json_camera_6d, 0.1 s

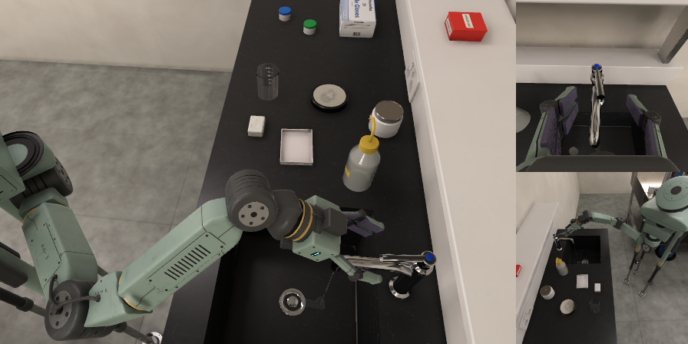R 193 137 602, 83 40 39, -13 82 -56, 77. Camera 796, -5 -56 -82
{"arm": {"position": [0.193, 0.137, 0.602], "rotation": [0.539, -0.419, -0.730, -0.126, 0.817, -0.562], "gripper": 0.077}}

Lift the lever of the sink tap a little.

{"arm": {"position": [0.223, 0.152, 0.613], "rotation": [0.529, -0.417, -0.739, -0.129, 0.822, -0.555], "gripper": 0.074}}
